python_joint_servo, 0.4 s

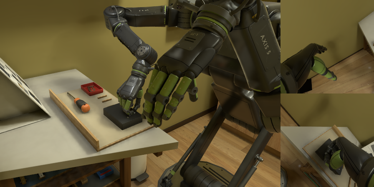R joints 88 43 -112 127 -145 63 -97, 416 -101 32, 0 0 -100, 95 32 0, 0, tips 17 37 106, 19 55 108, 7 44 67, -10 42 60, -22 40 54. L joints 63 23 -19 98 31 -115 22, 558 226 265, 0 0 -100, -100 0 0, 96, tips 15 12 123, 21 -106 124, 4 -106 125, -13 -107 122, -28 -104 102. Torso joints 399. Base. Camera 833 482 470, -55 -71 -44, -80 60 2
right.servo_j([1.532, 0.759, -1.950, 2.220, -2.528, 1.103, -1.689])
right.gripper.move(0.000)
right.move_thumb(0.017, 0.037, 0.106)
right.move_index(0.019, 0.055, 0.108)
right.move_middle(0.007, 0.044, 0.067)
right.move_ring(-0.010, 0.042, 0.060)
right.move_little(-0.022, 0.040, 0.054)
left.servo_j([1.101, 0.393, -0.323, 1.716, 0.540, -2.009, 0.391])
left.gripper.move(0.096)
left.move_thumb(0.015, 0.012, 0.123)
left.move_index(0.021, -0.106, 0.124)
left.move_middle(0.004, -0.106, 0.125)
left.move_ring(-0.013, -0.107, 0.122)
left.move_little(-0.028, -0.104, 0.102)
torso.move(0.399)
base.move(0.000, 0.000, 0.000)

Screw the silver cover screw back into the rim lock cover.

right.servo_j([1.481, 0.682, -1.901, 2.226, -2.530, 1.343, -1.444])
right.move_thumb(0.020, 0.049, 0.099)
right.move_index(0.021, 0.044, 0.101)
right.move_middle(0.007, 0.045, 0.066)
right.move_ring(-0.010, 0.043, 0.058)
right.move_little(-0.022, 0.041, 0.053)
